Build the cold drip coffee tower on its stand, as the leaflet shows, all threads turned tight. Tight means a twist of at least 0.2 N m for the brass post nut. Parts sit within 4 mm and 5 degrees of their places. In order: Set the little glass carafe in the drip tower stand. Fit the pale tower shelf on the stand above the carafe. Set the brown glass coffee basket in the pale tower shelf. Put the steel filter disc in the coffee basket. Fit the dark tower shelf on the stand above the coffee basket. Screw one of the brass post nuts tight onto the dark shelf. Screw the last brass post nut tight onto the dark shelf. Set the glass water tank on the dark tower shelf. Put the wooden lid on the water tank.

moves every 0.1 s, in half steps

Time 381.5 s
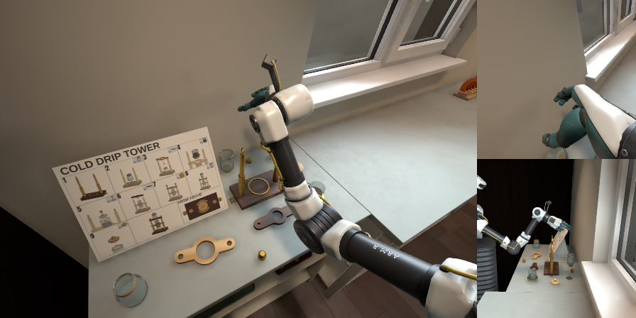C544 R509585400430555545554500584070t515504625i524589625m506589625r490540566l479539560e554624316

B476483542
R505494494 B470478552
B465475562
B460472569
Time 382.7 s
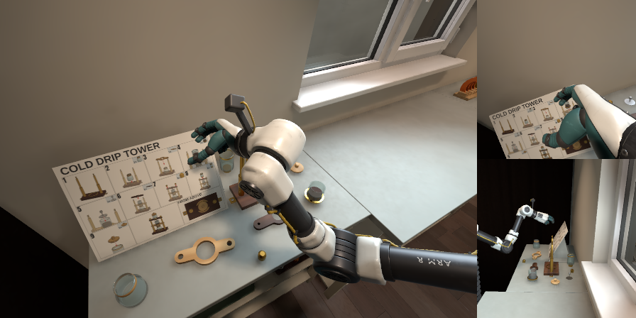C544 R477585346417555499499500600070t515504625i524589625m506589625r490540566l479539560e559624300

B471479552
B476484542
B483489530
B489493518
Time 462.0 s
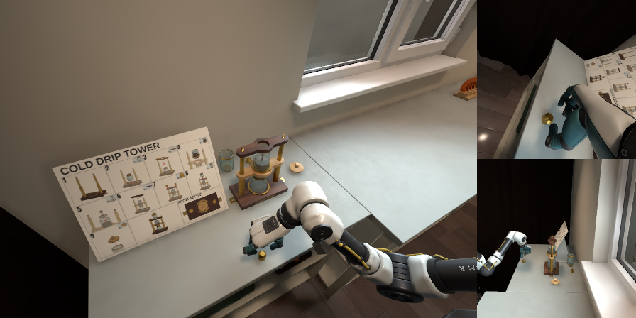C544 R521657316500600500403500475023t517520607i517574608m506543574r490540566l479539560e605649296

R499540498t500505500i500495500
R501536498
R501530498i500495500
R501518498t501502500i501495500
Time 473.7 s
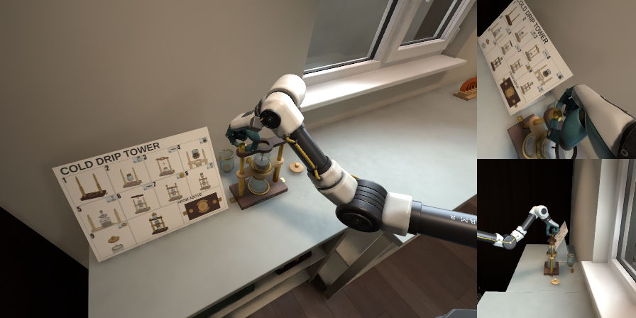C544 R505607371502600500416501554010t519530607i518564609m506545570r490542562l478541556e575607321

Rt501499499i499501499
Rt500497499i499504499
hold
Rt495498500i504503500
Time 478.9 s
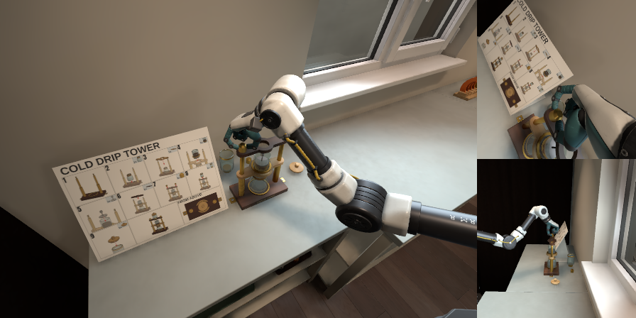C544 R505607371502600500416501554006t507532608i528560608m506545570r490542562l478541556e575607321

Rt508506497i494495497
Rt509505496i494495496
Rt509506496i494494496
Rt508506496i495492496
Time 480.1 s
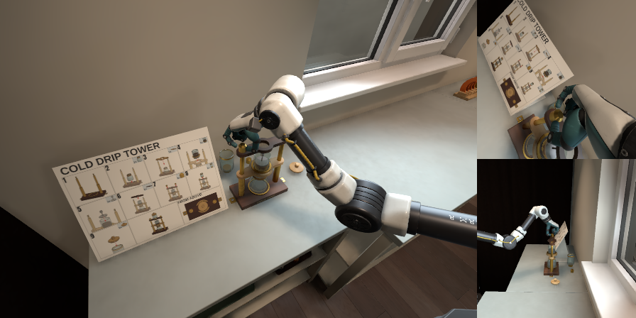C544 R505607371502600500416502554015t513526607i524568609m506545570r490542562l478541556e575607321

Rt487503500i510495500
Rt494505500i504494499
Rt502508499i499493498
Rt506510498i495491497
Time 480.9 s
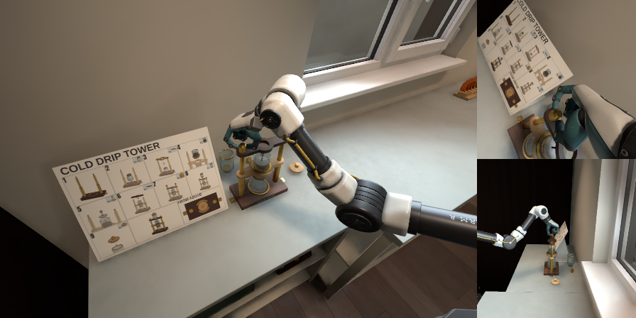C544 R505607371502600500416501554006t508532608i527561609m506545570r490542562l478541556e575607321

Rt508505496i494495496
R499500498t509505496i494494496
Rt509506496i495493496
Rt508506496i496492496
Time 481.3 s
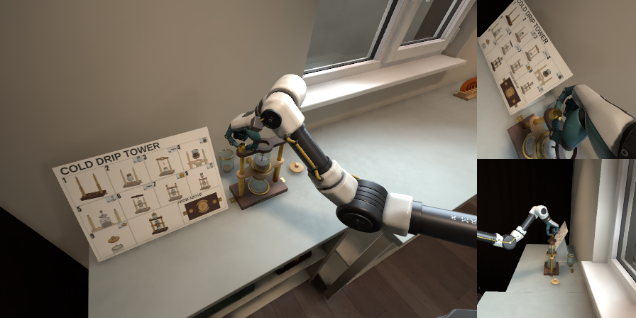C544 R505607371502600500416501554009t515530607i520565609m506545570r490542562l478541556e575607321

hold
Rt503498499i498499499
Rt502498500i500502500
Rt501497500i499504500
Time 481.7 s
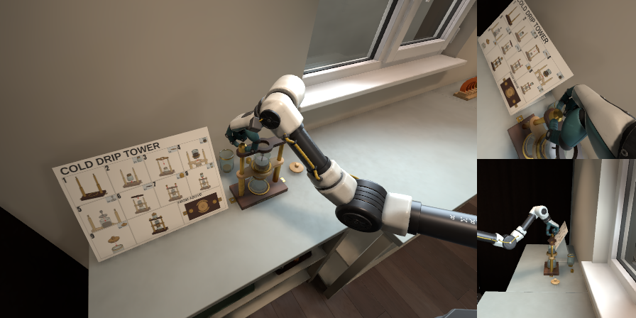C544 R505607371502600500416502554013t520528607i518565609m506545570r490542562l478541556e575607321

Rt499498500i501504500
Rt493499500i506501500
Rt487501500i511498500
Rt486503500i512495500
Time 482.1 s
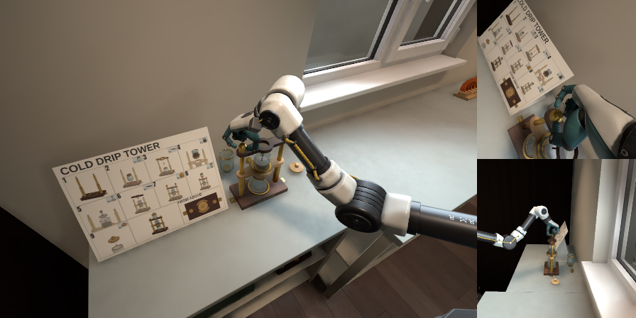C544 R505607371502600500416502554014t510527607i526567609m506545570r490542562l478541556e575607321

Rt491504499i507495499
Rt499507499i501493498
Rt505509498i496491497
Rt507510498i495491497
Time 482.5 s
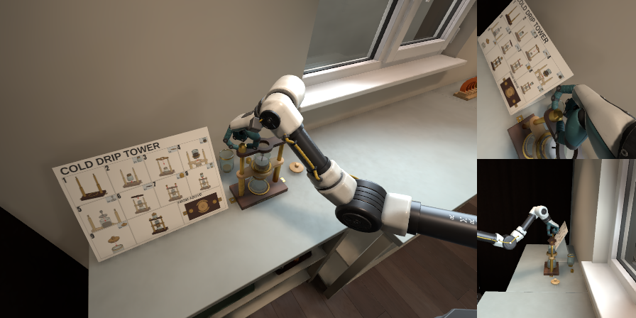C544 R505607371502600500416502554005t506532607i529559607m506545570r490542562l478541556e575607321

Rt507507498i496494498
Rt507506498i495495498
Rt508506497
Rt508505497i494495497
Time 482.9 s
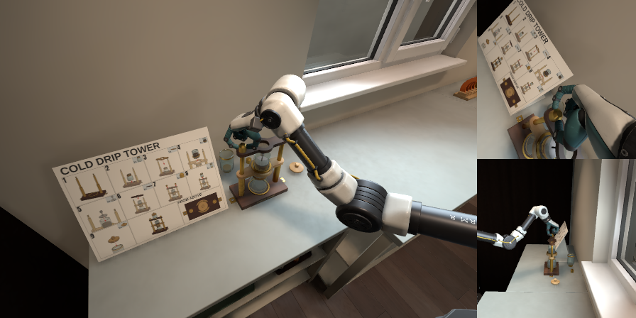C544 R505607371502600500416501554006t508532608i527561609m506545570r490542562l478541556e575607321

Rt509505496i494495496
Rt509506496i494494496
Rt508506496i495492496
Rt507507496
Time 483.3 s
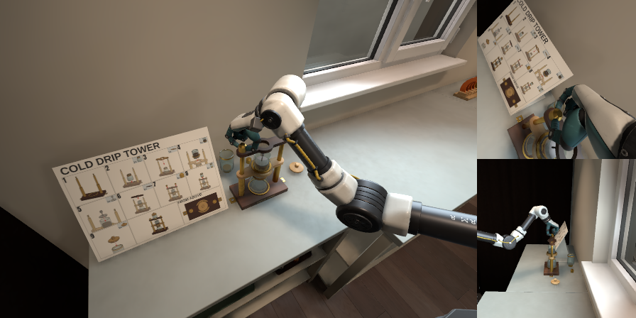C544 R505607371502600500416501554010t517530608i519564609m506545570r490542562l478541556e575607321

hold
Rt502499499i500501500
Rt501497499i499504500
Ri499505500
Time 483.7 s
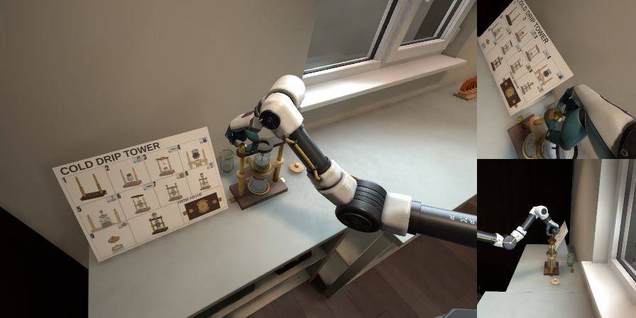C544 R505607371502600500416501554014t519527607i517566609m506545570r490542562l478541556e575607321

Rt496499499i504503499
Rt490501500i510500500
Rt486502500i513496500
Rt489504500i509495500
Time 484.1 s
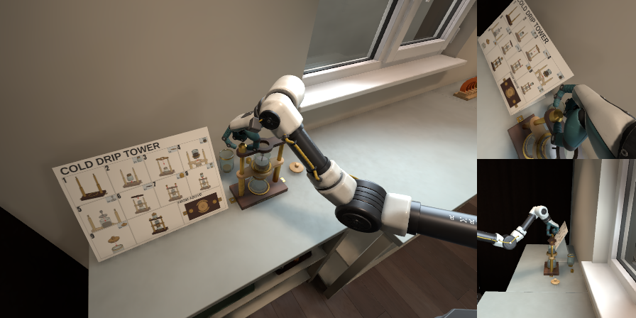C544 R505607371502600500416502554013t507527607i529566609m506545570r490542562l478541556e575607321

Rt495505499i502494499
Rt502508499i497492498
Rt506510498i495491497
Rt507508499
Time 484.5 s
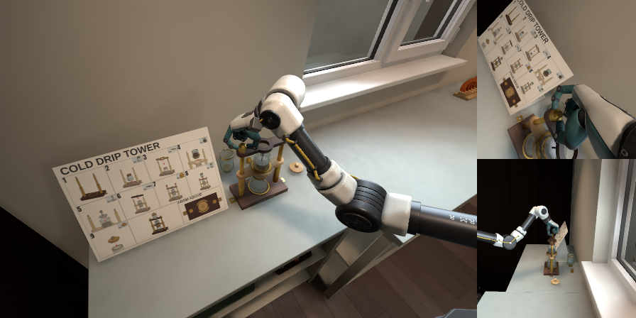C544 R505607371502600500416501554005t506532607i529559608m506545570r490542562l478541556e575607321

Rt507506498i496495498
Rt507506497i495495497
Rt508506497i495495497
Rt508506496i494495496
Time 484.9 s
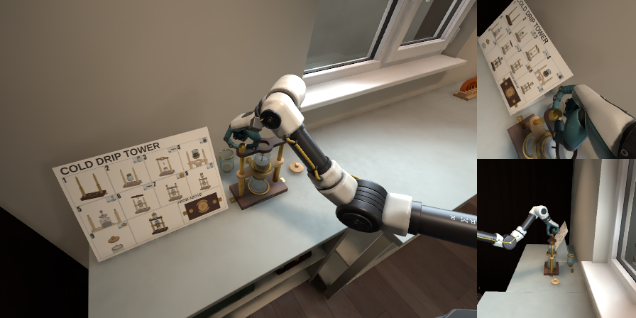C544 R505607371502600500416501554007t509532608i527562609m506545570r490542562l478541556e575607321

Rt509506496i494494496
Rt508506496i494493496
Rt507506496
Rt505507496
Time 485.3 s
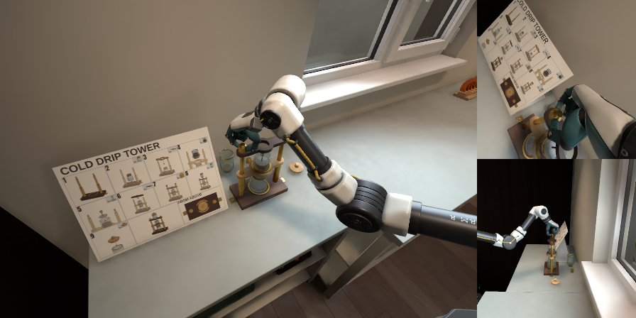C544 R505607371502600500416501554010t517530608i519564609m506545570r490542562l478541556e575607321

Rt502499499i499500500
Rt501498499i499503500
Rt501497499i499505500
Rt498498499i502503499
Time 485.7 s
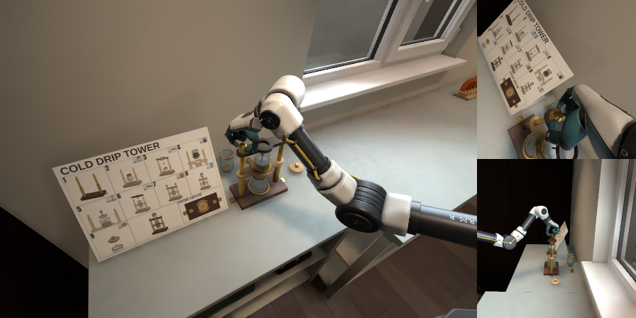C544 R505607371502600500416501554015t519526607i517567609m506545570r490542562l478541556e575607321

Rt492500500i507501500
Rt487502500i512497500
Rt487503500i511495500
Rt493505500i506494500
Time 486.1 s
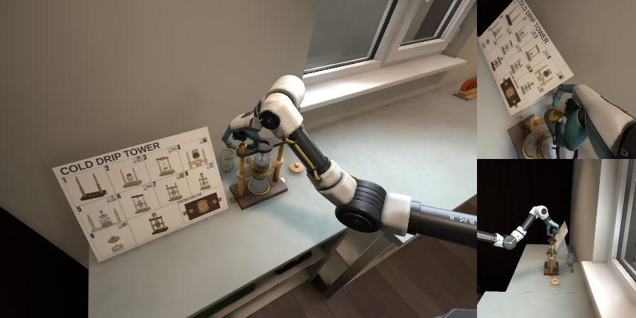C544 R505607371502600500416501554011t505528607i530564608m506545570r490542562l478541556e575607321

Rt500507499i499493498
Rt505509498i495491497
Rt506509498i495492497
Rt507507498
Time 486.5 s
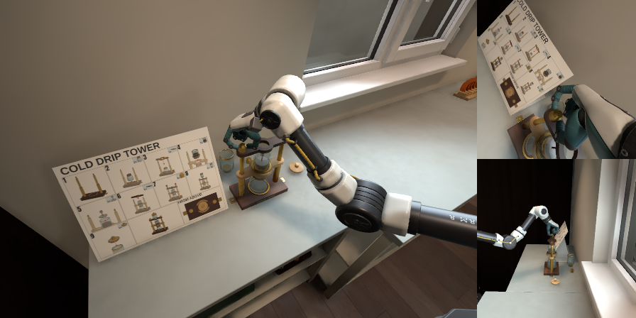C544 R505607371502600500416501554005t506532607i529559608m506545570r490542562l478541556e575607321

Rt507506498i495495498
Rt508506497i495495497
Rt508506497i494495497
Rt509506496i494494496
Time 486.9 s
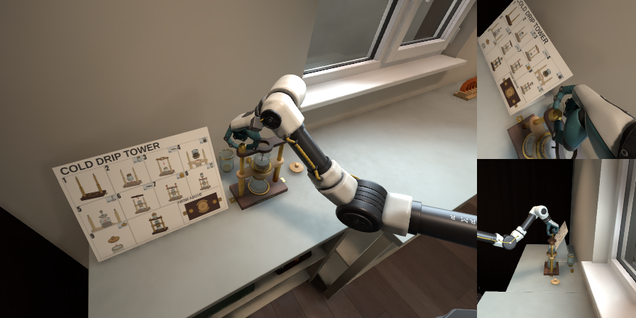C544 R505607371502600500416501554008t510531608i525563609m506545570r490542562l478541556e575607321

Rt509506496i494493496
Rt508506496
Rt507507496i498491496
hold
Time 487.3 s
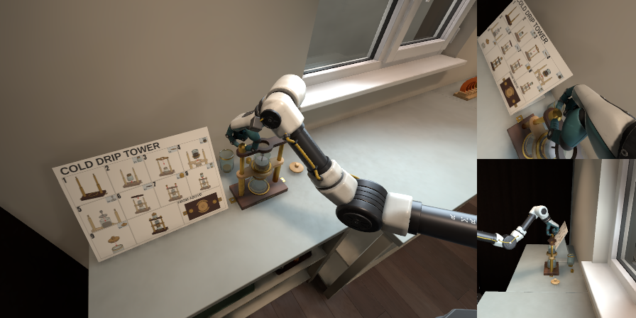C544 R505607371502600500416501554010t518529607i518564609m506545570r490542562l478541556e575607321

Rt502498499i498501499
Rt502497499i499505499
Rt500497500
Rt494499500i505502500
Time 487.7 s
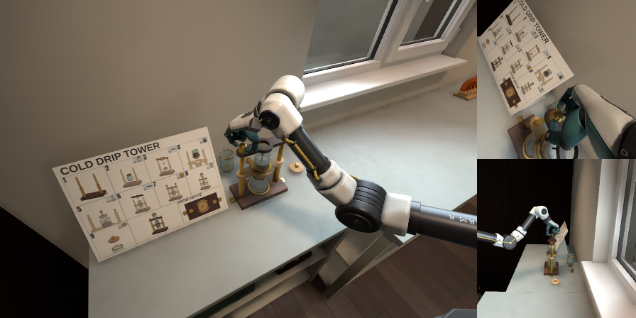C544 R505607371502600500416502554016t519526607i517568608m506545570r490542562l478541556e575607321

Rt488501500i510498500
Rt486503500i513495500
Rt490504500i508495500
Rt498506499i502494499
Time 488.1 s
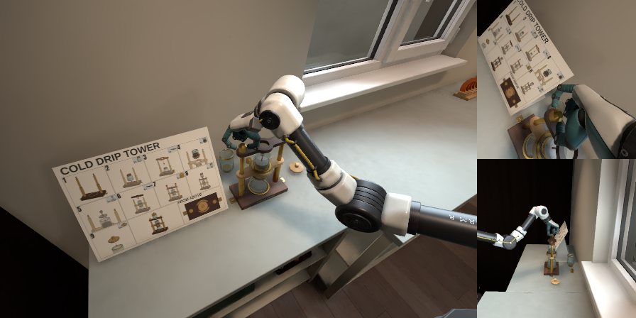C544 R505607371502600500416502554010t504529607i531563608m506545570r490542562l478541556e575607321

Rt504508499i497492498
Rt507510498i495491497
Rt507507499
Rt507506498i496495498
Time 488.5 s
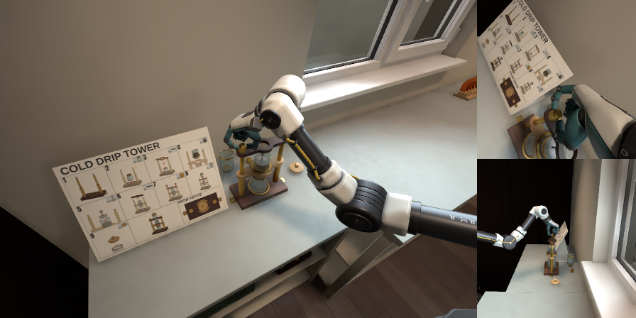C544 R505607371502600500416501554005t507532608i529559608m506545570r490542562l478541556e575607321

Rt507506497i495495497
Rt508506497i494495497
Rt509505496i494495496
Rt509506496i494494496
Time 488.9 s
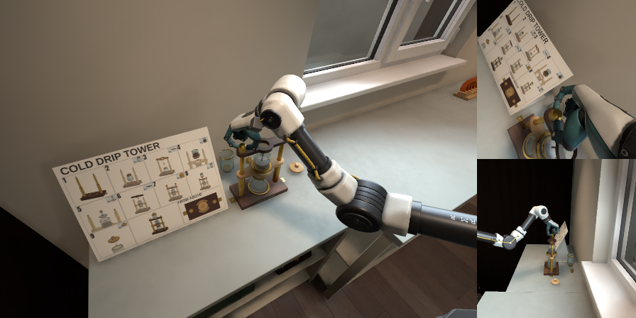C544 R505607371502600500416501554008t512531608i524563609m506545570r490542562l478541556e575607321

Rt509506496i495493496
Ri496492496
Rt506507495
Rt503499499i499500500
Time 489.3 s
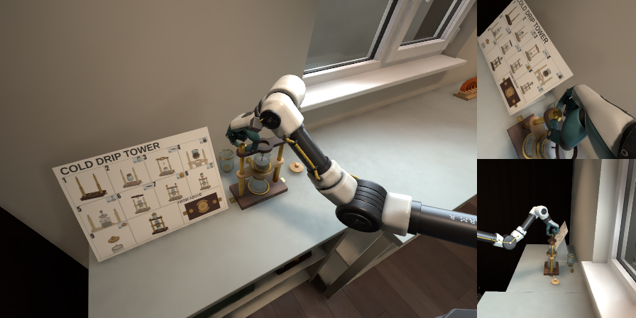C544 R505607371502600500416501554010t519529608i518564609m506545570r490542562l478541556e575607321

Rt502498499i499504500
Rt501497499
Rt497498499i503503499
Rt490500500i508500500
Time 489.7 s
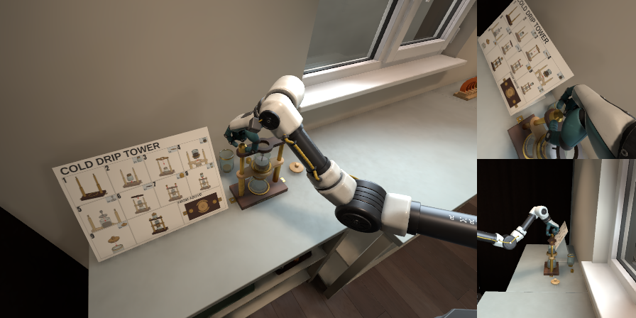C544 R505607371502600500416502554015t518526607i519568608m506545570r490542562l478541556e575607321

R503496497t486502500i512497500
Rt487503500i510496500
Rt494505499i504494499
Rt502508499i499492498
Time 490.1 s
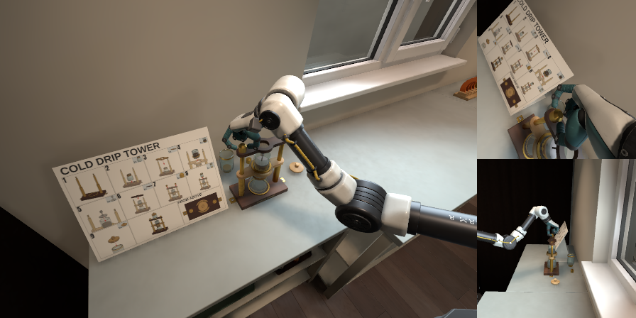C544 R505607371502600500416502554008t504530606i530562608m506545570r490542562l478541556e575607321

Rt506510498i495491497
Rt507507499i495493498
Rt507506498
Rt507506498i496495497
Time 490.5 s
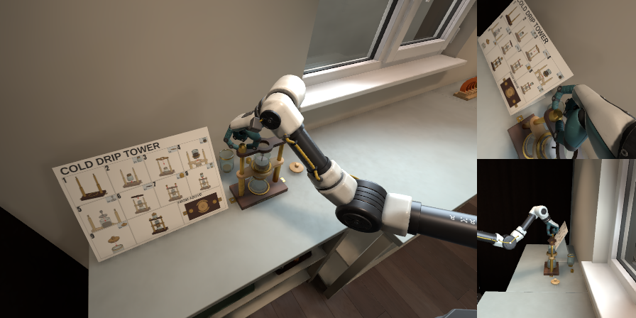C544 R505607371502600500416501554006t507532607i528560609m506545570r490542562l478541556e575607321

Rt507506497i495495497
Rt508505496
Rt509505496i494494496
Rt509506496i495493496
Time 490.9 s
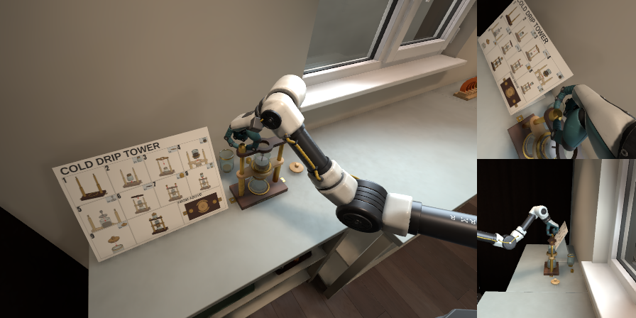C544 R505607371502600500416501554009t514531608i522564609m506545570r490542562l478541556e575607321

Rt508506496i495492496
Rt506507496
Rt502499499i498499499
Rt501498499i499502499
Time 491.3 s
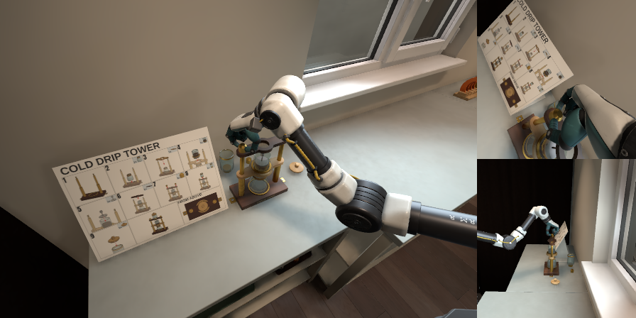C544 R505607371502600500416501554011t519529607i517564609m506545570r490542562l478541556e575607321

Rt501497499i500505500
Rt498498500i501504500
Rt493499500i506501500
Rt488501500i511498500
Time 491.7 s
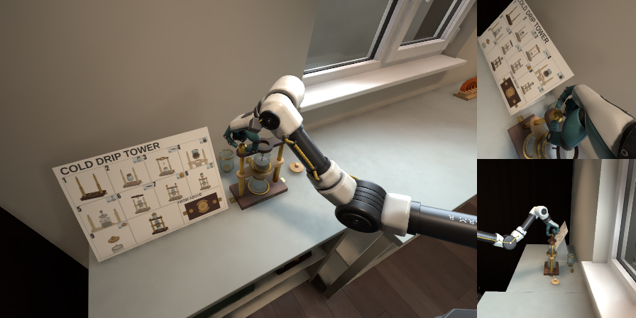C544 R505607371502600500416502554015t515526607i522568609m506545570r490542562l478541556e575607321

Rt487503500i512495500
Rt491504500i507495500
Rt498506500i500493499
Rt504509498i496491497
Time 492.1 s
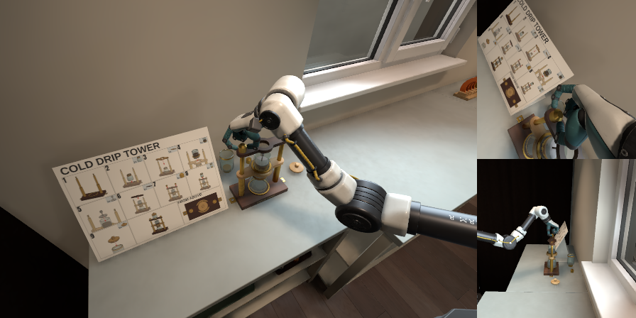C544 R505607371502600500416502554007t505531607i530560608m506545570r490542562l478541556e575607321

Rt507510498i495491497
Rt507507498i496495498
hold
Rt507506497i495495497
